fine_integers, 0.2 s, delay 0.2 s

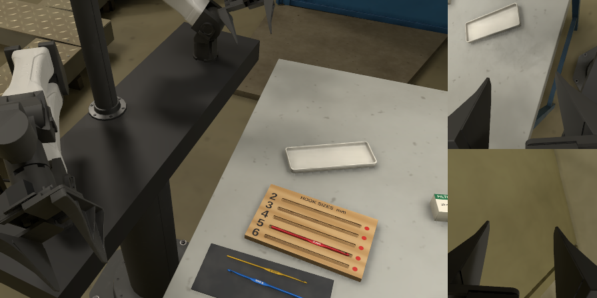R 235 -428 166, 77 -59 -25, 64 66 41, 75. L 229 205 196, 50 -43 -75, -84 -45 -30, 75. Camera 563 -657 738, -30 65 -70, 90 43 0
23459,-42805,16645,9465,15628,-1570,7500,22904,20493,19633,23796,-16058,10686,7500

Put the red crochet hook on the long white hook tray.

28148,-38045,16583,8006,17550,-1157,7500,22899,20502,19633,23800,-16054,10687,7500
